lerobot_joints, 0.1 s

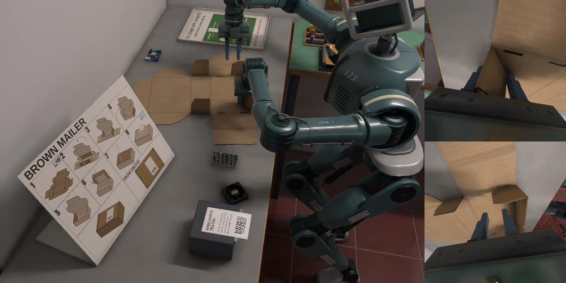R joints 98 56 -80 96 -72 96 -50, 461 -246 100, -1 26 -97, -100 -6 0, 30. L joints 93 15 -90 100 -85 67 -3, 404 -86 18, 1 -39 -92, 100 5 -1, 51. Torso joints 262. Base. Camera 507 1119 946, 1 -73 -69, -100 -3 1
{"right_j1.pos": 97.8, "right_j2.pos": 56.3, "right_j3.pos": -80.2, "right_j4.pos": 96.3, "right_j5.pos": -71.7, "right_j6.pos": 96.0, "right_j7.pos": -49.9, "right_grip.pos": 27, "left_j1.pos": 93.4, "left_j2.pos": 15.3, "left_j3.pos": -90.1, "left_j4.pos": 99.7, "left_j5.pos": -85.0, "left_j6.pos": 67.2, "left_j7.pos": -2.7, "left_grip.pos": 46, "t1.pos": 262.1, "forward.pos": 0.0, "left.pos": 0.0, "turn_left.pos": 0.0}

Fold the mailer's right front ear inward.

{"right_j1.pos": 98.9, "right_j2.pos": 44.0, "right_j3.pos": -82.9, "right_j4.pos": 78.3, "right_j5.pos": -79.1, "right_j6.pos": 100.0, "right_j7.pos": -56.7, "right_grip.pos": 63, "left_j1.pos": 91.9, "left_j2.pos": 14.8, "left_j3.pos": -90.8, "left_j4.pos": 97.9, "left_j5.pos": -84.7, "left_j6.pos": 67.0, "left_j7.pos": -4.3, "left_grip.pos": 47, "t1.pos": 261.1, "forward.pos": 0.0, "left.pos": 0.1, "turn_left.pos": 0.0}
